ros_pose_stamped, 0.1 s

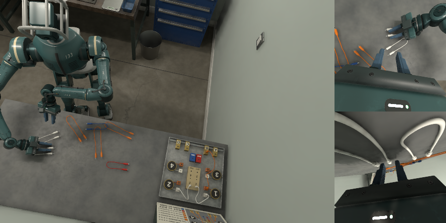R 555 -151 803, 5 82 -57, -100 7 0, 28. L 441 -90 980, 49 -23 -84, -44 -90 -1, 34. Base. Camera 967 406 2203, -39 17 -91, 13 98 12
right_pose: {position: {x: 0.5552, y: -0.1507, z: 0.8029}, orientation: {x: -0.606, y: 0.648, z: 0.316, w: 0.337}}
right_gripper: {position: 0.0276}
left_pose: {position: {x: 0.4410, y: -0.0903, z: 0.9797}, orientation: {x: 0.935, y: -0.217, z: 0.275, w: 0.061}}
left_gripper: {position: 0.0338}
base: {forward: 0.0000, left: 0.0000, turn_left: 0.000}

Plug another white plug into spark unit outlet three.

right_pose: {position: {x: 0.5552, y: -0.1507, z: 0.7979}, orientation: {x: -0.606, y: 0.648, z: 0.314, w: 0.338}}
left_pose: {position: {x: 0.4272, y: -0.1032, z: 0.9758}, orientation: {x: 0.934, y: -0.220, z: 0.274, w: 0.064}}
base: {forward: 0.0001, left: 0.0001, turn_left: 0.000}
